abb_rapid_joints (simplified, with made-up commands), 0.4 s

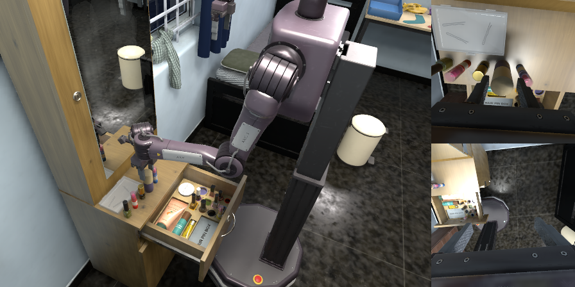R joints 153 44 -130 123 -76 40 158, 392 -209 1242, 0 0 -100, 0 -100 0, 110. L joints 9 4 10 79 -58 -87 47, 468 248 818, 0 0 -100, 0 -100 0, 49. Torso joints 853. Base. Camera -35 886 1730, 25 -69 -68, -91 -41 8
T_ROB_R: MoveAbsJ [153.3,44.3,-130.0,122.6,-76.0,39.8,157.6], v10, fine, tool0;
T_ROB_R: g_MoveTo 110.0;
T_ROB_L: MoveAbsJ [8.7,4.2,10.0,78.9,-57.5,-86.8,47.0], v10, fine, tool0;
T_ROB_L: g_MoveTo 48.9;
Set_torso [853.0];
Set_base [0.0,0.0,0.0];

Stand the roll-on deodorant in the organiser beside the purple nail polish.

T_ROB_R: MoveAbsJ [153.3,44.3,-130.0,122.7,-76.0,39.8,157.7], v10, fine, tool0;
T_ROB_L: MoveAbsJ [8.7,4.8,9.3,78.3,-56.9,-85.8,47.0], v10, fine, tool0;
Set_base [0.1,0.0,0.0];
